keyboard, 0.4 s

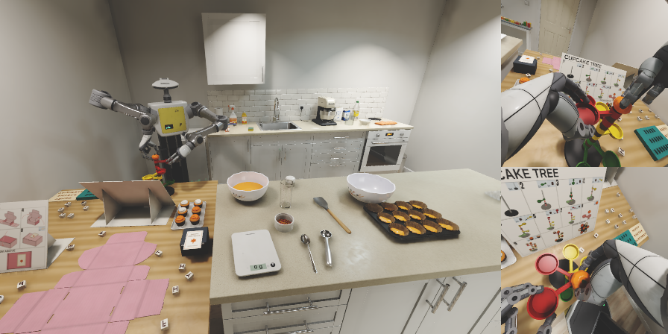R -638 493 1283, 38 89 24, -75 45 -48, 34, tips 14 25 134, 26 74 136, 7 75 135, -11 47 60. L -545 527 1293, -81 57 -9, -11 0 99, 48, tips 13 -17 134, 26 -79 135, 7 -83 135, -11 -47 60. Base. Camera 779, 0 41 91, 100 1 0

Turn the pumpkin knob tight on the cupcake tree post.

R> a1 r1 w1 e6 x14 thumb 0 -13 2 index 1 6 1 middle 0 6 2 L> x15
